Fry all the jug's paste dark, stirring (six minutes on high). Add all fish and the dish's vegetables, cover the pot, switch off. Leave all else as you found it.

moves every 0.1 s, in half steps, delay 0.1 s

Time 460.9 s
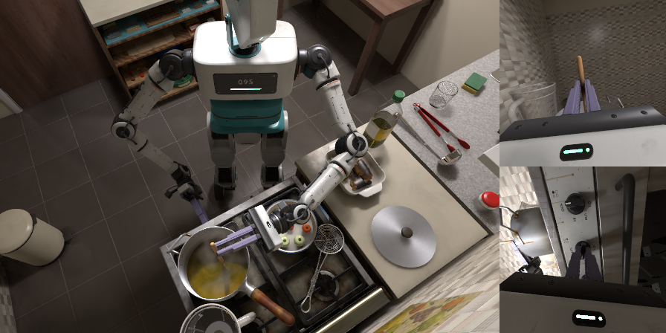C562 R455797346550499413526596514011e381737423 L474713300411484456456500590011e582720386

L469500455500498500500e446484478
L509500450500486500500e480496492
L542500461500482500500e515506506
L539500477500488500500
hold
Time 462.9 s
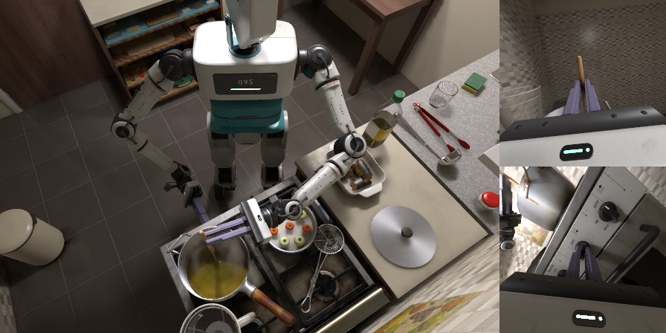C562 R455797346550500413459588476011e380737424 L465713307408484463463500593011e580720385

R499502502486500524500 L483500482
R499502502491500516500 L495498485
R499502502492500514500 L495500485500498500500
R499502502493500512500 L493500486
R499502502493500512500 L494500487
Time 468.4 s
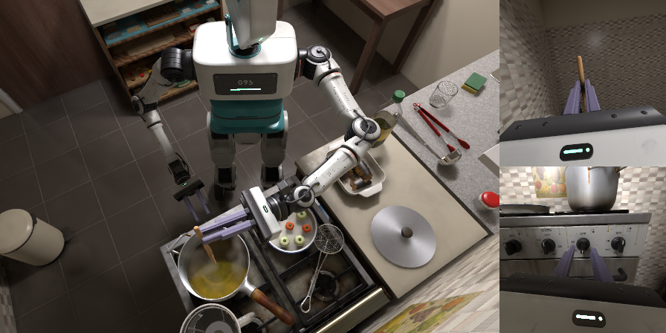C562 R451797353550500413415517451040e389751464 L470673298411483459458500591011e582692380

L500500500
hold
hold
hold
hold
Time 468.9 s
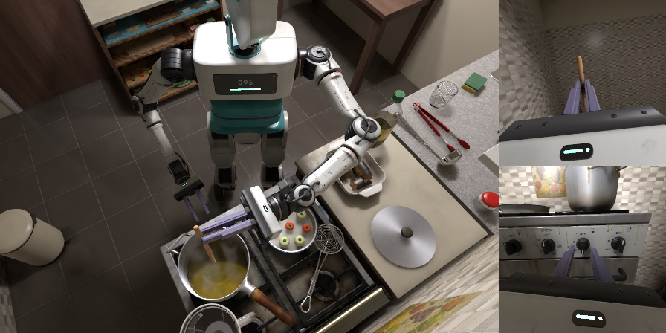C562 R451797353550500413415517451040e389751464 L470673298411483459458500591011e582692380

R495474507 L500470500
R491448511 L500442500
R486434507507502499500 L499430502
R483434495515502495500 L499438502
R480446479523502492500 L500462500
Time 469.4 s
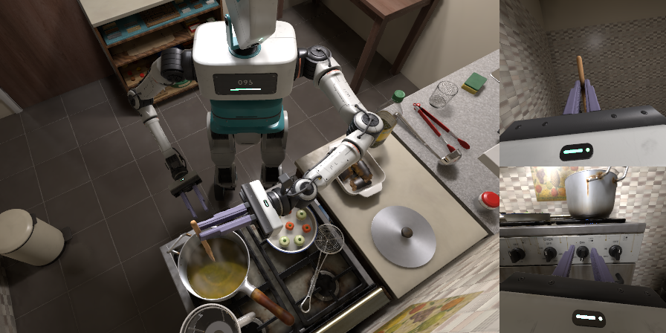C562 R449788355549502413414519452040e385747469 L470663298411483459458500591011e582685380

R479460468530504490500 L501486498
R479466466533504492500
R482466469535504493500
R483466474534504490500e489492485
R483468478534504490500e484488476
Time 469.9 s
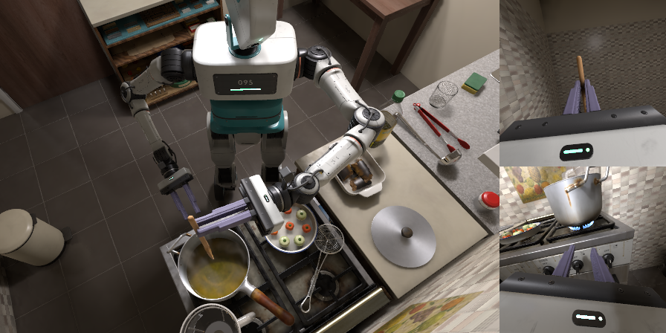C562 R444776347547523415415537463040e380742470 L470658298411483459458500591011e581681380

R484468481534506490500e486490471
R486468486534506490500e486492466
R489468491534506490500e485490464
R489468495534506490500e482486458
R492468499534508490500e481482456
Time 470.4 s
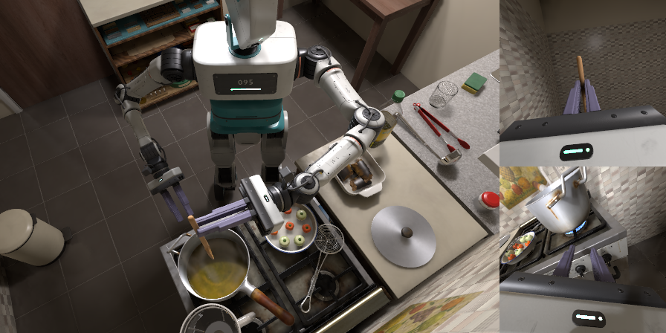C562 R440767343546545424418555482040e375739461 L470658298411483459458500591011e581681380

R493466501532508489500e482480454
R495466507532508489500 L500500500
R495466511532508489500
R498464516532510489500
R500464522532510489500
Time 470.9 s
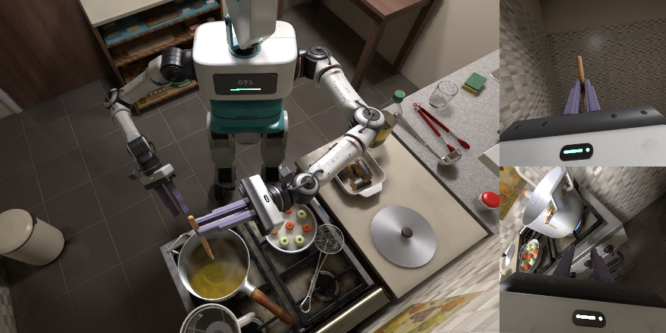C562 R438757344546563437424564508040e370733449 L470658298411483459458500591011e581681380

R501464524533510488500
R501462529533512488500
R504462534532512489500
R504460538530514490500
R504460543530514490500
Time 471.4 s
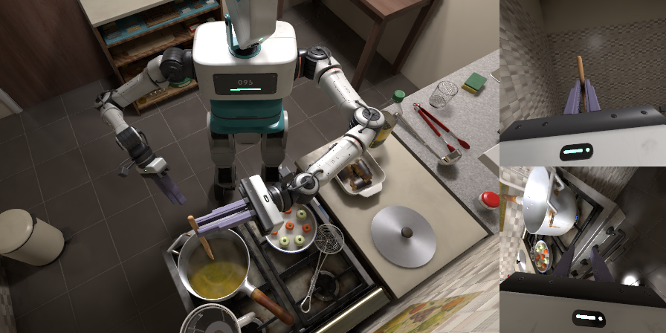C562 R438747351548575454433565537040e367726440 L470658298411483459458500591011e581681380

R505458547531516489500
R505456552531516489500
R502454555532518491500e493474484
R501454556531518493500
R499452556528520494500
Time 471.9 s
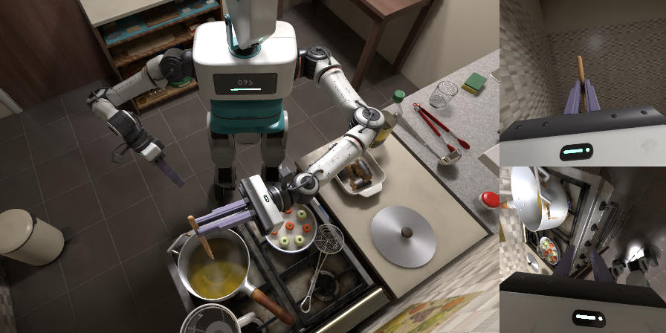C562 R439735365549582469447556564040e365718435 L470658298411483459458500591011e581681380

R495456550525518497500
R494462543520516497500
R494472530516512498500
R492480519511508500500
R497490507
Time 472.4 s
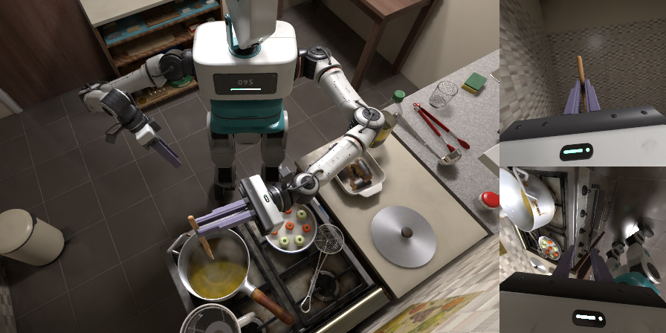C562 R438724377547586478460543581040e362709434 L470658298411483459458500591011e581681380

R499498502
hold
hold
hold
hold
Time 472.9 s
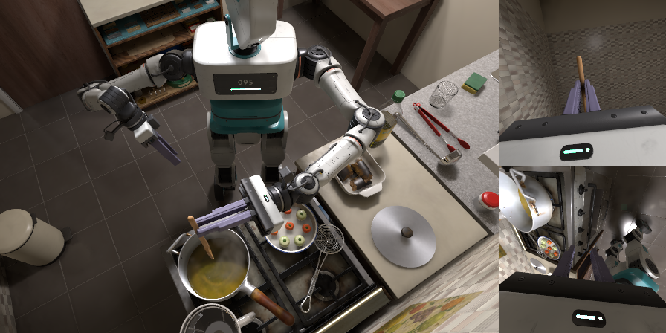C562 R437723378546586480462540584040e362708434 L470658298411483459458500591011e581681380

B500500498
B500500491
B500500482
B500500473
L497500501 B500500464
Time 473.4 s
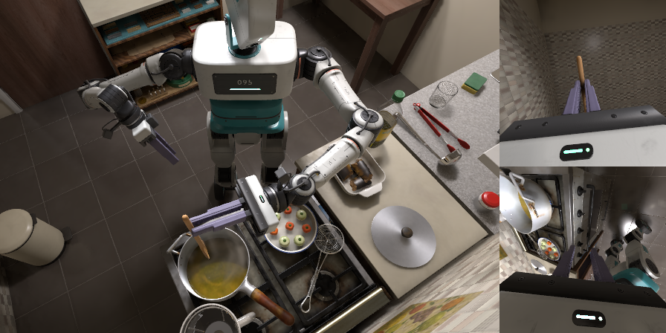C562 R435723380546586479464540585040e361708438 L466658299410483461461500592011e579681378

R497500501 L497500501 B500500456
B500500448
L498500501 B500500441
B500500435
L498500502 B500500431
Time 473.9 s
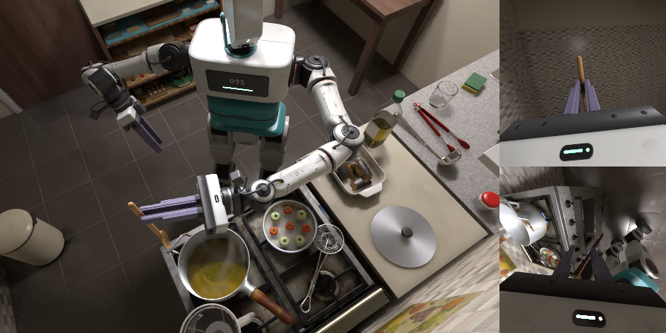C562 R420723392541586471480540589040e358708462 L436658307404483478478500597011e562681365

R500500502 B500500427
B500500423
B500500420
B500500420
L500498500 B500500420
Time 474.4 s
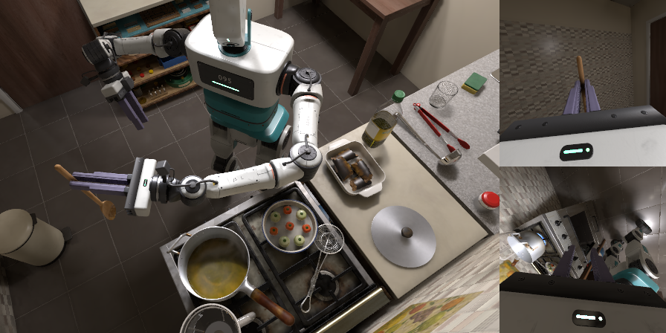C562 R403723416531586460506540591040e363708502 L394658330402483506506500600011e531681350

B500500422
B500500424
B500500427
B500500432
B500500438
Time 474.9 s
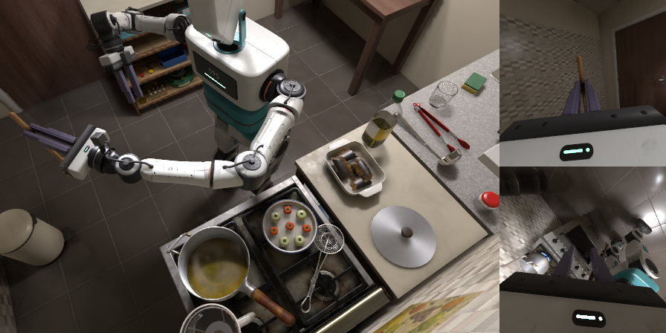C562 R393723446518586453533540586040e380708539 L358658366408483535535500594011e495681345

B500500444
B500500451
L501500497 B500500459
R501500497 B500500467
L502500496 B500500476
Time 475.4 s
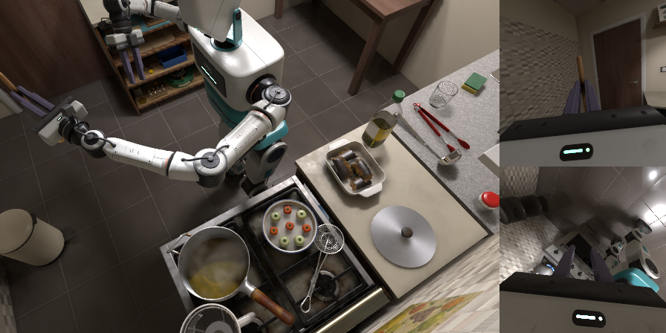C562 R391723467508586450550540577040e397708561 L341658396417483553553500585011e470681347

B500500485
L502500496 B499500494
B490500499
B475500501
B462500500
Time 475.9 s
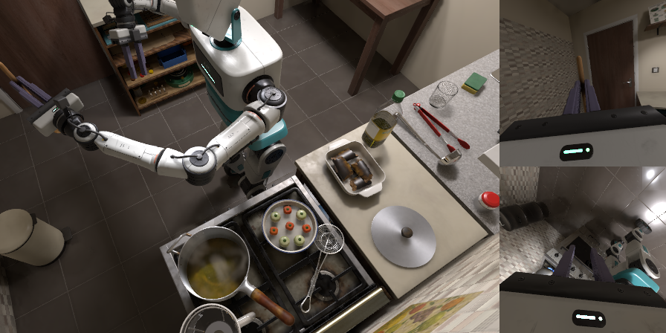C562 R392723473506586450554540575040e403708566 L339658404420483557558500582011e466681349

B458500500
B463500500
B477500500
L495504496 B493500501
R495502496 B501500506
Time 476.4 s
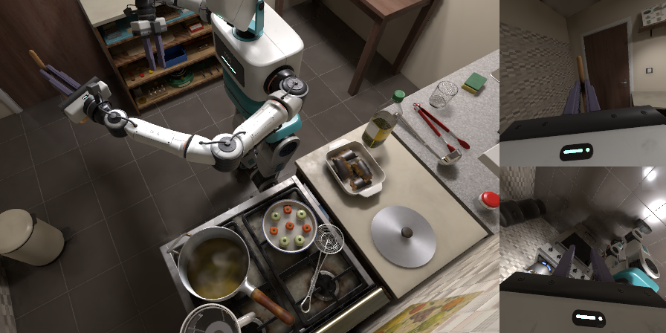C562 R408722482506586450553540575040e419708576 L356657414419483557557500582011e482681358

B502500515
B501500524
L504496499 B500500532
B500500539
R499500498 L501502497 B500500546
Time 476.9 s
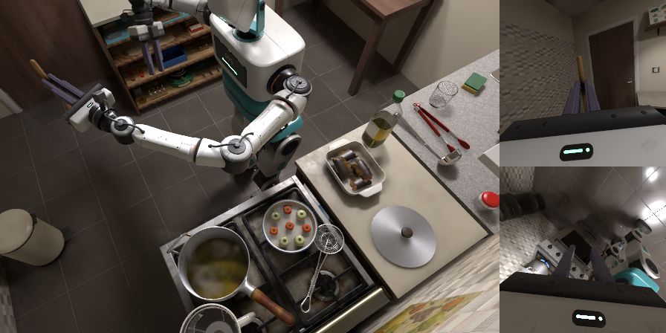C562 R408722475509586450548540578040e412708569 L360658403416483551552500586011e490681357

R501500497 B500500553
B500500559
L502498499 B500500564
B499500569
B499500574
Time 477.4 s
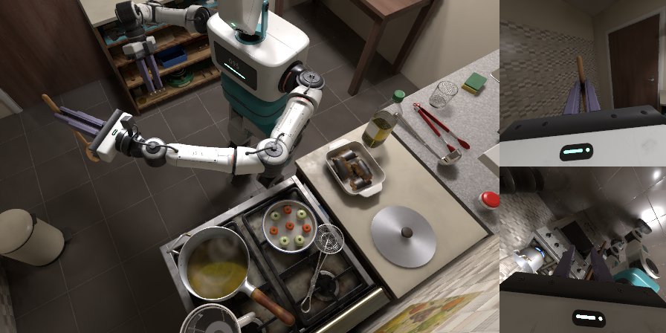C562 R410723453519586453531540586040e395708545 L379658372407483532533500594011e516681354

B500500577
L501500498500498500500 B501500579
R500500498 B500500580
B500500581
B500500582
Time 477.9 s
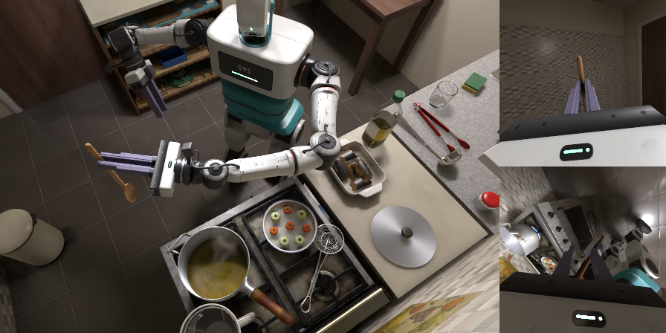C562 R421723424532586461504540592040e379708507 L415658337402483503503500600011e552681361

B500500581
B500500578
B500500575
B500500572
B500500568
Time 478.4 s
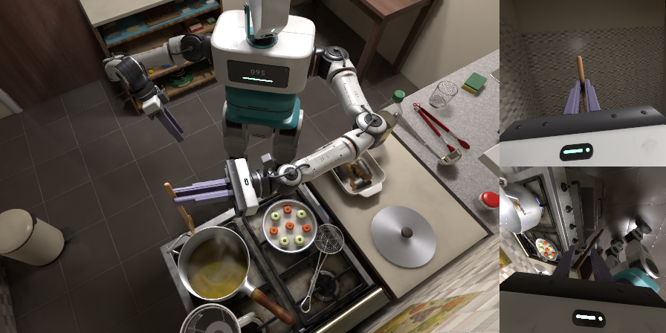C562 R441723399542586473476540589040e376708466 L461658314405483473473500596011e584681378

L498500501 B500500563
B500500557
B500500550
R499500502 B500500544
B500500537
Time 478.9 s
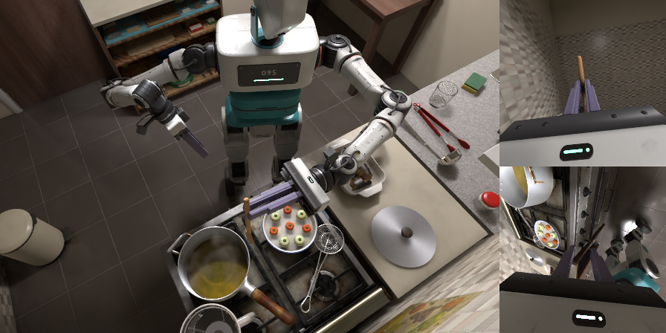C562 R461723384547586483456540581040e382708434 L500658307414483452451500587011e605681397

L497498501 B500500529
R498500499 B500500520
B500500512
R497500501 L496500500500502500500
hold
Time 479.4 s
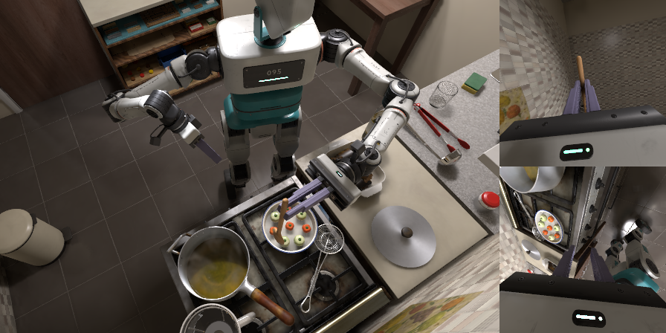C562 R470723380549586488448540576040e387708422 L516658307419483443443500582011e612681406

hold
hold
L503500499
hold
hold
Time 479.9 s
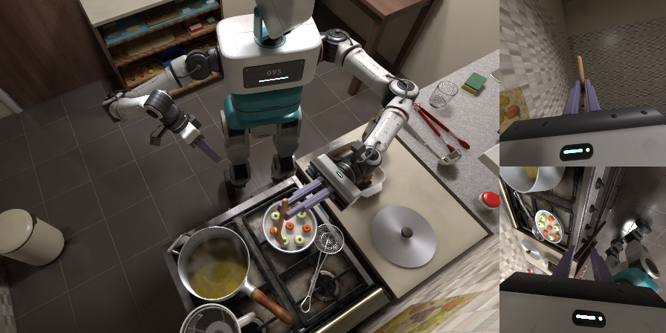C562 R470723380549586488448540576040e386708422 L516658307419483444443500582011e612681406

hold
hold
E495500
E476500
E453500
